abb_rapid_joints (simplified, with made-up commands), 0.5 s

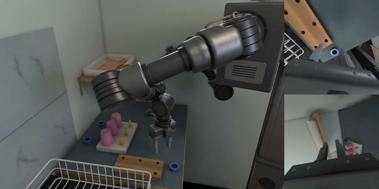R joints 9 -7 -17 137 41 -87 46, 522 -156 1172, 82 27 -50, -47 -15 -87, 25. L joints 68 41 -113 130 -71 -37 149, 298 261 939, 1 0 -100, -46 -89 0, 57. Torso joints 931. Base. Camera -3 888 1531, 48 -76 -44, -86 -52 -3
T_ROB_R: MoveAbsJ [8.9,-7.1,-17.2,137.2,40.9,-86.9,45.7], v10, fine, tool0;
T_ROB_R: g_MoveTo 25.1;
T_ROB_L: MoveAbsJ [67.7,40.6,-112.7,130.0,-70.6,-37.2,149.0], v10, fine, tool0;
T_ROB_L: g_MoveTo 57.1;
Set_torso [930.6];
Set_base [0.0,0.0,0.0];

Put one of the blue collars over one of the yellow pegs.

T_ROB_R: MoveAbsJ [8.9,-7.0,-17.2,137.2,40.7,-86.8,45.9], v10, fine, tool0;
T_ROB_L: MoveAbsJ [57.3,39.5,-114.8,127.4,-66.5,-47.4,149.3], v150, fine, tool0;
Set_base [0.1,0.0,0.0];
